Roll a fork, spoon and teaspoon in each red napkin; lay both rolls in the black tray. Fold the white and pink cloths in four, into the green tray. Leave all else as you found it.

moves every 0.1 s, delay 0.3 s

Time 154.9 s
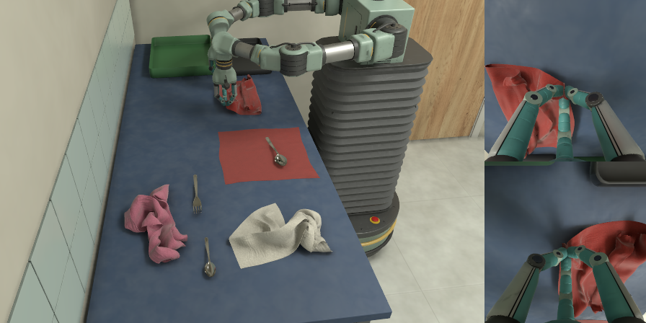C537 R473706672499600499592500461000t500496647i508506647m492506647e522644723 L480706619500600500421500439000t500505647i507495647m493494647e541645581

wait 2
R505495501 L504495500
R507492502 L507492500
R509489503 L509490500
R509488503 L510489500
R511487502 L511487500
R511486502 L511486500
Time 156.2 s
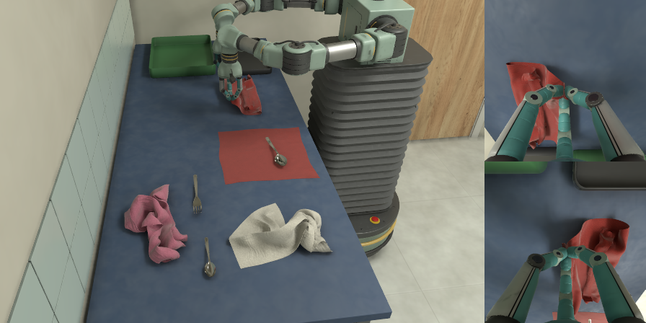C537 R478699673499600499592500462000t500496647i508506647m492506647e522640729 L486700619500600500421500439000t500505647i507495647m493494647e542641576

R520486504e502498510 L519487501
R521489504 L520489501
R521491504 L520490501
R520492504 L519492500
R518492503 L518493501
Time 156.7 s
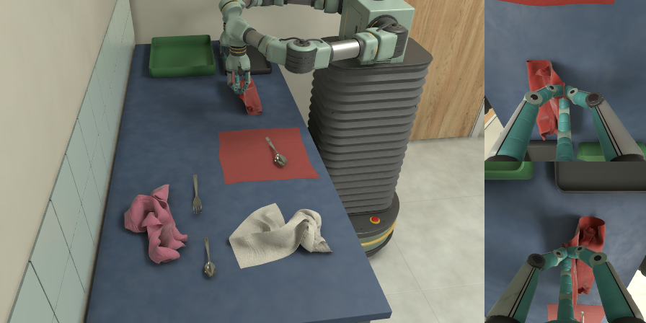C537 R486692674499600499592501461000t500496647i508506647m492506647e523637735 L494693619499600500421500439000t500505647i507495647m493494647e545637570

R516493503 L516494501
R514494503 L515494500
R513495503 L513495500
R511495502 L511496500
R508496501 L507497500
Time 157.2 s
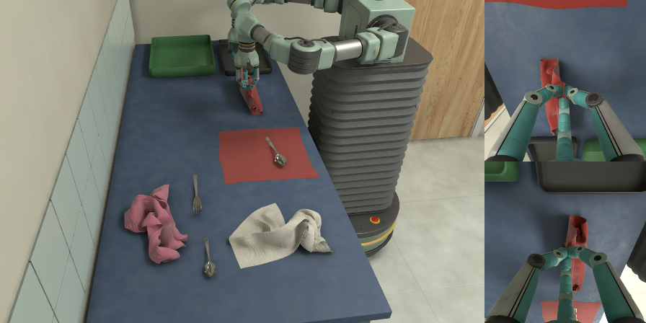C537 R494689676499600499592500461000t500496647i508506647m492506647e525636740 L502690620499600500421500439000t500505647i507495647m493494647e547636566

hold
hold
hold
R504500502 L505500500
R508501502 L509501500
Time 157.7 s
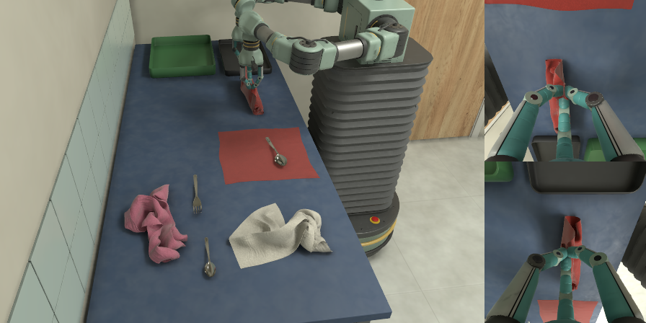C537 R498688676499600499592500461000t500496647i508506647m492506647e525635741 L505689620500600500421500439000t500505647i507495647m493494647e548635564

R512502503 L513502500
R514502502 L514502501
R515503503 L516503501
R517504503 L517503501
R519505504 L519504501
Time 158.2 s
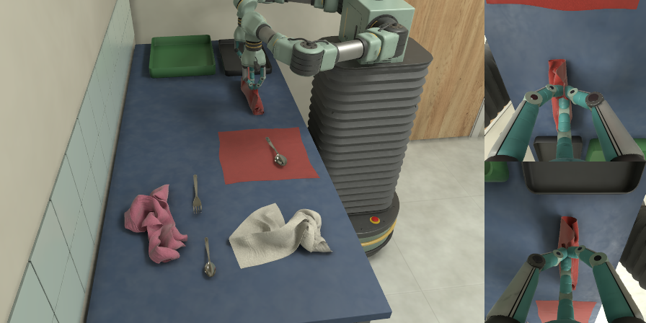C537 R500688677499600499592500461000t500496647i508506647m492506647e525636743 L508689620500600500421500439000t500505647i507495647m493494647e548636563

R520505504 L520505501e503511494
R520508504 L521508501
R520511503 L521511501
R519514503 L520513501
R518515503 L519515501
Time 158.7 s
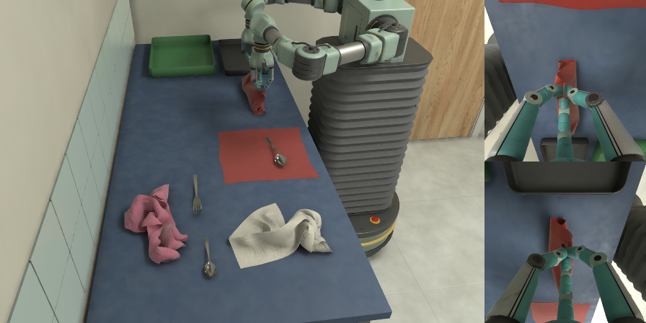C537 R508691678499600499592500462000t500496647i508506647m492506647e526638746 L516691621499600500421500439000t500505647i507495647m493494647e550638560

R517516504 L518516501
R516516504 L516516501
R513515503 L515516500
R511515502 L512515500
R509513502 L510514499
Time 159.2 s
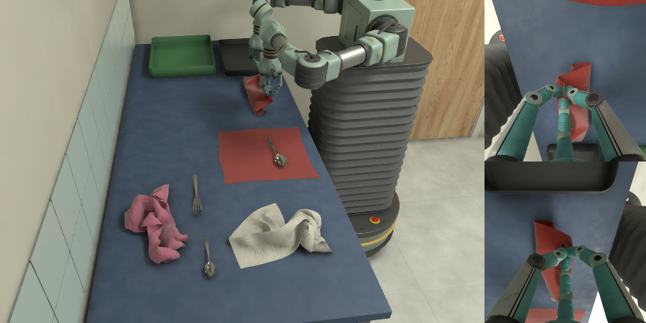C537 R516697679499600499592500461000t500496647i508506647m492506647e527643748 L524698622499600500421500439000t500505647i507495647m493494647e552644558

R507513502 L508512500
R506511502 L507511500
R505510502 L505510500
R503507502 L504507499
hold
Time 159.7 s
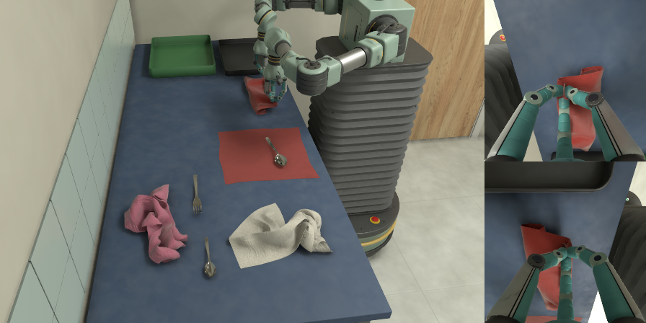C537 R520704679499600499592500461000t500496647i508506647m492506647e528648750 L529704623500600500421500439000t500505647i507495647m493494647e553649557

hold
R501499501
hold
hold
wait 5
R501502501 L502502499
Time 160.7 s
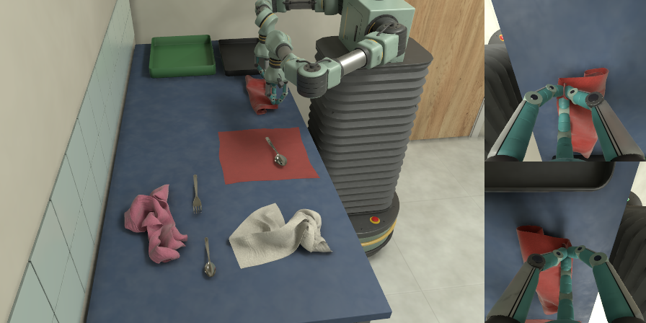C537 R521706679499600499592500462000t500496647i508506647m492506647e529650750 L529707623499600500421500439000t500505647i507495647m493494647e553651557

R501506502 L502506499
R502509502 L503509499
R503511502 L503511499
R503511501 L503510499
R502509501 L503509499
R501505501
R501502501
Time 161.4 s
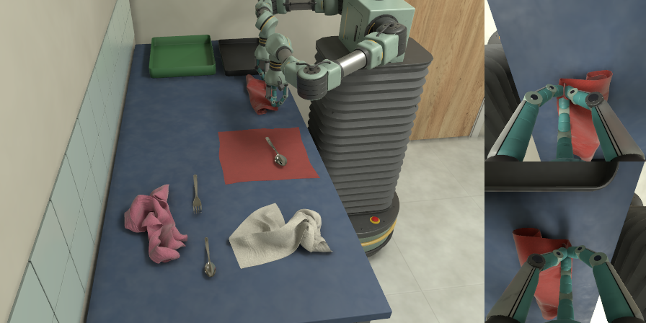C537 R522710680499600499592500462000t500496647i508506647m492506647e529652750 L530710623500600500421500439000t500505647i507495647m493494647e554653557

hold
hold
R502500502t500534472i461476459m538477459 L502500498t500466472i462523459m538524459
R502499503t500520484i473483475m527483475 L503500497t500479483i473517474m527518474
R502499503t500491496i500498494m500498494 Lt500508496i501501494m500502494
Rt500471500i521511500m479511500 Lt500529500i522488500m478489500
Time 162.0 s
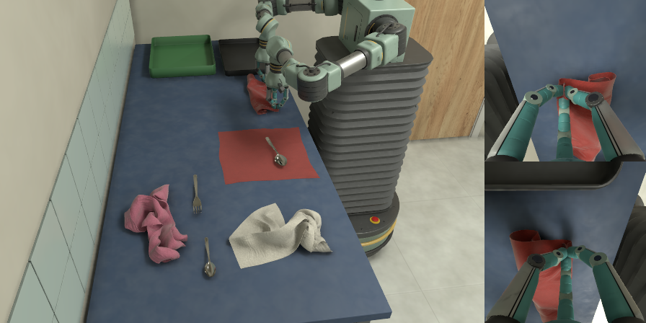C537 R522712680499600499592500461000t500496647i508506647m492506647e529654750 L530712623499600500421500439000t500505647i507495647m493494647e554655557

Rt500471501i527514502m475514501 Lt500529501i526485501m474486501
R501499501t500475501i524513503 L502499499t500525501i523486502m476487502
R502497502t500490500i511506501m490506501 L503496499t500510500i510494501m489494501
R504495504t500497500i502502500m498501500 L505494497t500503500m497498500
R504495503
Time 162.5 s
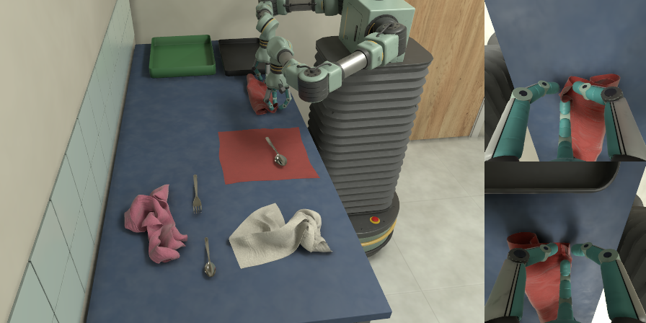C537 R523712680500600499592500461037t500472646i522513646m477513646e529654751 L531712622500600500421500439037t500528647i522487646m478487646e554655556

Lt500499500m501500500
hold
L501499500
hold
hold
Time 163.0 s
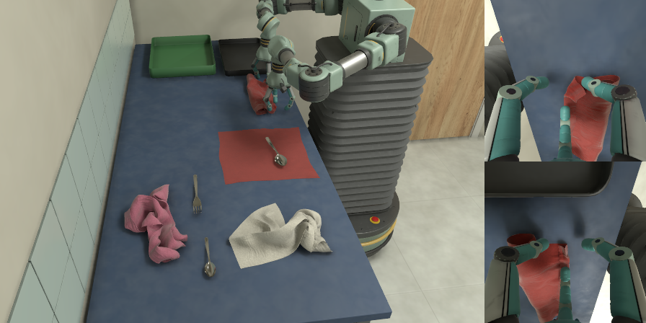C537 R524711681499600499592500461058t500463646i532519647m468519647e530653752 L532711621500600500421500439059t500537647i532481647m468481646e555654555

R501494501500503500500 L502494500500497500500
R501489501500505500500 L502489499500495500500
R501485502500507500500 L501485499500493500500
R501484502500508500500 L501484499500492500500
R501484502500509500500 L501483499500491500500
R500484502500509500500 L500483499500491500500
R499486501500510500500 L499486499500490500500
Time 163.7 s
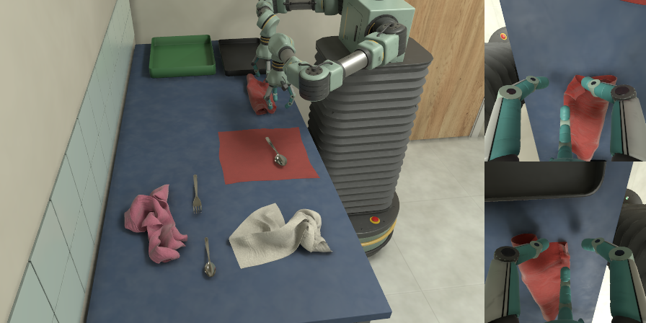C537 R523708682500600499590500457058t500463646i532519647m468519647e530652752 L532708621500600500424500435059t500537647i532481647m468481646e555653555

R497490501500511500500 L497490499500489500500
R495494500500512500500 L495494499500488500500
R493497500500513500500 L493497499500487500500
R492499499500514500500 L493499499500486500500
R492499499500515500500 L492499499500485500500
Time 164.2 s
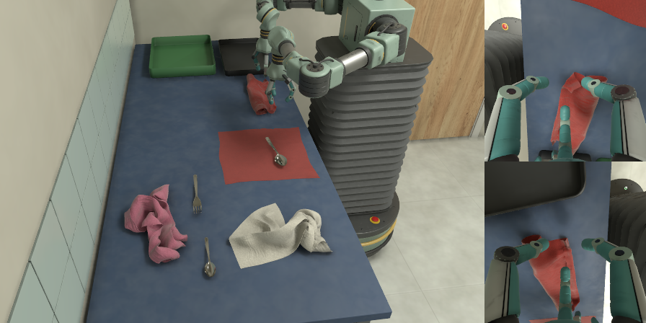C537 R523702683500600499582500443058t500463646i532519647m468519647e529649753 L532702620500600500435500424059t500537647i532481647m468481646e555650555

R492499499500515500500 L492499499500485500500
R491499500500516500500 L491499499500484500500
R491499500500516500500 L491499499500484501500
R491499500500516500500 L491499499500484501500
R492499500500515500500 L492499499500484500500
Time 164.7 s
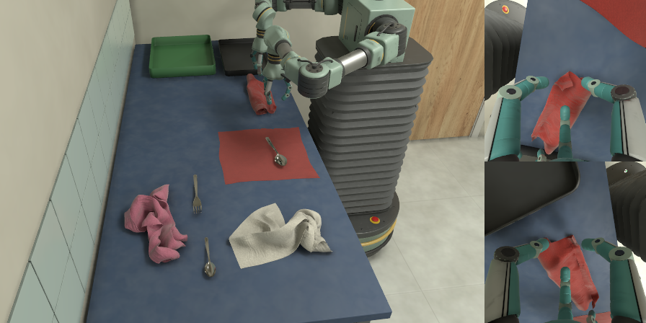C537 R519701682500600499568500426058t500463646i532519647m468519647e529650752 L528701620500600500453500412059t500537647i532481647m468481646e554651555

R492499499500515500500 L492498499500485500500
R492498499500515500500 L492498499500486500500
R492498499500514501500 L492499499500486500500
R493498500500513501500 L493499499500487500500
R494499500500512500500 L494499499500488500500
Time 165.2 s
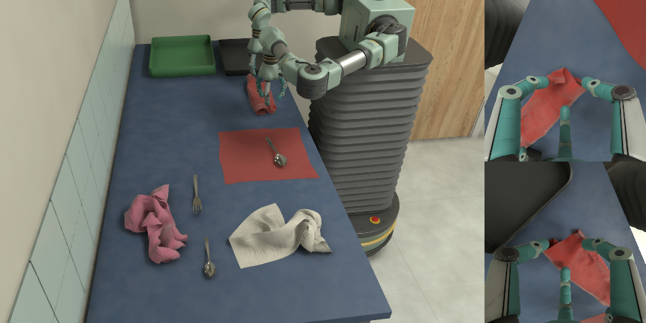C537 R514702682500600499547499412058t500463646i532519647m468519647e529652751 L523702619500600500477500403059t500537647i532481647m468481646e553652557

R494499500500511500500 L495499500500489501500
R495499500500510500500 L495499500500490500500
R495499500500509500500 L496499500500491500500
R496499500500508500500 L496498499500492500500
R496498500500508500500 L496498499500492501500
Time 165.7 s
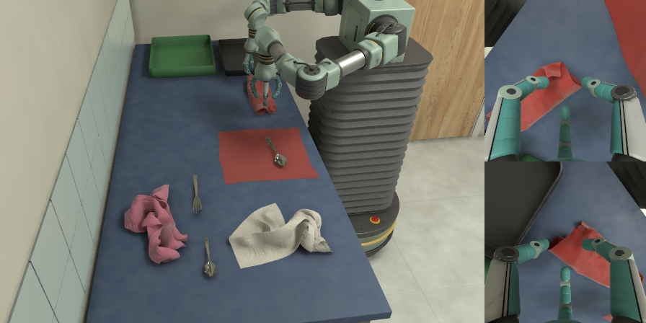C537 R510701682500600499528500404058t500463646i532519647m468519647e529652750 L519702619500600500498500400059t500537647i532481647m468481646e553653558

R497498499500507500500 L497498500500493501500
L498499500
R500499500 L500499500500498500500
hold
hold
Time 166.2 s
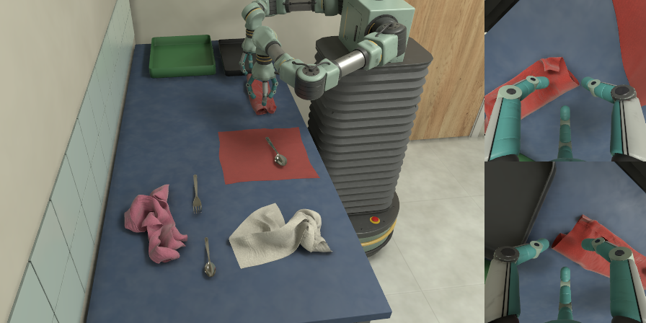C537 R508701682500600499514499401058t500463646i532519647m468519647e528653749 L517701619500600500511500401059t500537647i532481647m468481646e552654559

hold
R501503500 L501503500
R500508499 L500508500
R500514499 L500514500
R499517498 L500518501
R499519498 L500520501
